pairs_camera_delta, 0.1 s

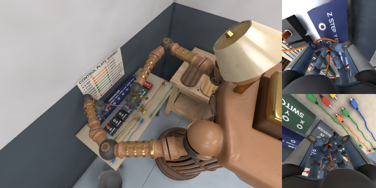R -87 113 1225, -19 55 81, -61 59 -54, 9, tips 0 -14 178, 15 0 178, 1 15 178, -14 0 177. L -331 161 1248, 19 43 88, -97 -3 22, 9, tips 0 14 178, 14 -1 178, 0 -15 178, -15 1 177. Base. Camera 1221, -1 -54 -84

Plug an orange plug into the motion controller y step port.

R: position x=+0 y=+0 z=+0 grip=-9 thumb thumb_x=+0 thumb_y=+29 thumb_z=-21 index index_x=-41 index_y=+0 index_z=-35 middle middle_x=+0 middle_y=-43 middle_z=-35 ring ring_x=+40 ring_y=+0 ring_z=-33 | L: position x=+0 y=+4 z=+7 grip=-9 thumb thumb_x=+0 thumb_y=-29 thumb_z=-22 index index_x=-42 index_y=+2 index_z=-36 middle middle_x=+1 middle_y=+41 middle_z=-34 ring ring_x=+41 ring_y=-1 ring_z=-33 | base forward=+0 left=+0 turn_left=+0.0
